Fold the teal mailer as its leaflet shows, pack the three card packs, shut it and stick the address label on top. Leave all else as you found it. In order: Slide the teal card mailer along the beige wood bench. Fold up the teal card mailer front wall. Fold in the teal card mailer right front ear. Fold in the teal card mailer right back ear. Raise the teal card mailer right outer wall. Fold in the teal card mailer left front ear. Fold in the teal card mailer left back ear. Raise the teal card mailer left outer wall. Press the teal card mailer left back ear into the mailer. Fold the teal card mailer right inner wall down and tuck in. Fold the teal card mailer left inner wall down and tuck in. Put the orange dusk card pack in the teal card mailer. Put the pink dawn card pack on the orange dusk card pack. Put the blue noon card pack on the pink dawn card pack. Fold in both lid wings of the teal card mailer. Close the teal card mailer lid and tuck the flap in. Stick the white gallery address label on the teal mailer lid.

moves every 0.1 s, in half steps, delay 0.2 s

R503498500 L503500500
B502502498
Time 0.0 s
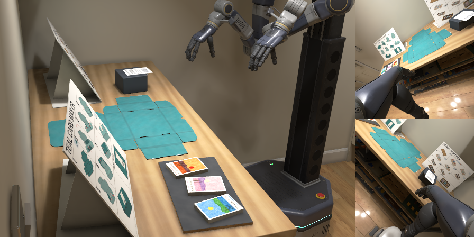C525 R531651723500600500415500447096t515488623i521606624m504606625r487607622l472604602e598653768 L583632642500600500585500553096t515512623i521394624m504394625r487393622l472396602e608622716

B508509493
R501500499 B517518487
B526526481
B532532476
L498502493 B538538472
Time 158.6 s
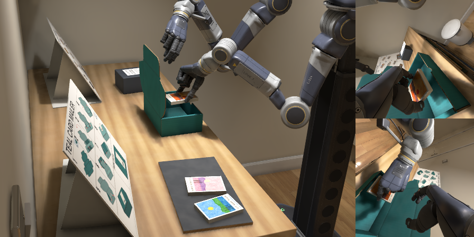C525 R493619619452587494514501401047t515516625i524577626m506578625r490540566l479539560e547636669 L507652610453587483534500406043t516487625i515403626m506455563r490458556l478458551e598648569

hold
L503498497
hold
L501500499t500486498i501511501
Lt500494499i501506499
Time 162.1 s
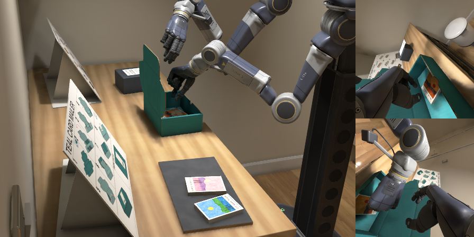C525 R493619619452587494514501401047t515516625i524577626m506578625r490540566l479539560e547636669 L501657619458589481541500409014t515473625i515432625m506456574r491460566l479461560e592646572

L497532516505480491500t500519500i500481500
L496532510504486493500t500512499i500490499
L496532504503492497500
L497530500
L499530499
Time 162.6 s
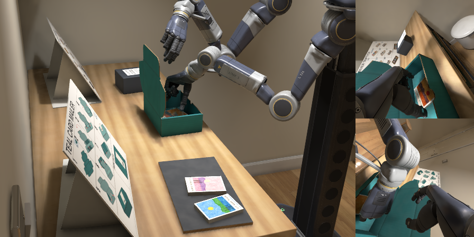C525 R493619619452587494514501401047t515516625i524577626m506578625r490540566l479539560e547636669 L500666623469593479556500417061t515505625i515401626m506456574r491460566l479461560e591645575

L497530497
L497530497
L499522499
L501510499
hold
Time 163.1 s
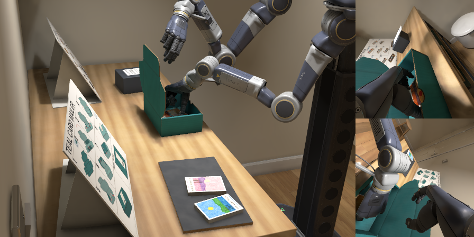C525 R493619619452587494514501401047t515516625i524577626m506578625r490540566l479539560e547636669 L498675623469593479557500418063t515506624i515400625m506456574r491460566l479461560e592646575

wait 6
Lt500494500i500506500
hold
L504500498t500494500i500505500
Lt500495500i500505500
Lt500494500i500505500
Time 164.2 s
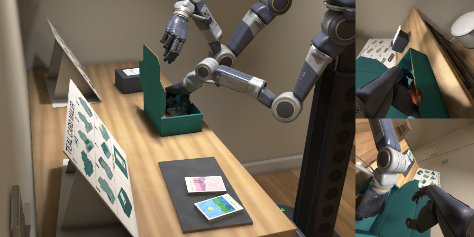C525 R493619619452587494514501401047t515516625i524577626m506578625r490540566l479539560e547636669 L498676623469593479557500418055t515501624i515406625m506456574r491460566l479461560e593646575

Lt500494500i500505500
Lt500499500i500501500
L500498500t500493501i500507501m500500499r500499499l500500499
Lt500487500i501514500m500500497r500500497l500500497
Lt500481500i501519500l501500497
Lm500500497r500500497
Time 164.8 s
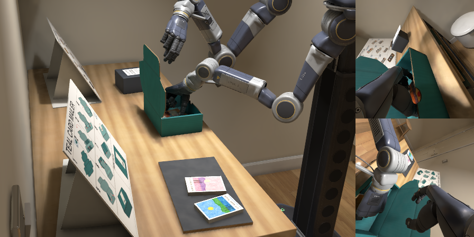C525 R493619619452587494514501401047t515516625i524577626m506578625r490540566l479539560e547636669 L499676623469593479557500418048t515496624i515410625m506456574r491460566l479461559e593647575

L503500500t501481499i501518499m500500497r500500497l501499497
Lm500500497
Lm500500497r499500497l500500498
Lm500500497r499500497l500500498
hold
Lm500500497r500499498l500499498
hold
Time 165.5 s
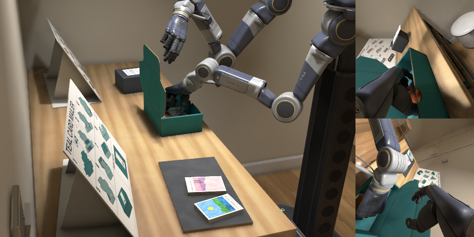C525 R493619619452587494514501401047t515516625i524577626m506578625r490540566l479539560e547636669 L498676623469593479557500418046t515495625i515412625m506456567r490460559l479460553e593647575

hold
L501494490500510500500m500499498r500499499l500499499
L497492479500520500500
L496492475499524501500
L496496475500524500500r500499499
L496500478500524500500
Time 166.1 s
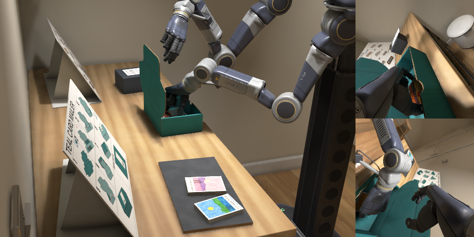C525 R493619619452587494514501401047t515516625i524577626m506578625r490540566l479539560e547636669 L498675620467593482548500412046t515495625i515412625m506455563r490459557l478459551e592646574

L496504478500522500500
L499504486500512500500
hold
hold
L503500500500500500500t501486500i501514500r500499500
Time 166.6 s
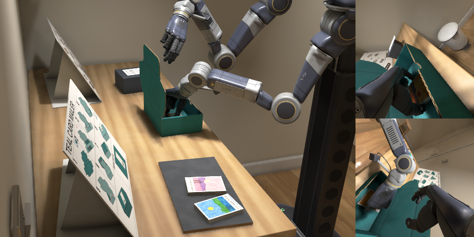C525 R493619619452587494514501401047t515516625i524577626m506578625r490540566l479539560e547636669 L497676615465593488533500405046t515495625i515412625m506455563r490458556l478459551e591645571

Lt500495500i500505500
Lt500501500i500499500r500501500
Lt500502500i500498500r500501500
L501498501t500503500i500497500
Lt500504500i500496500
Lt500509500i500492500m500501505r500500503l500500503
Lt500507500m500502507r500501504l500501503
Lm500502507r500501507l501502506
Lt500501500m500500506l500501503
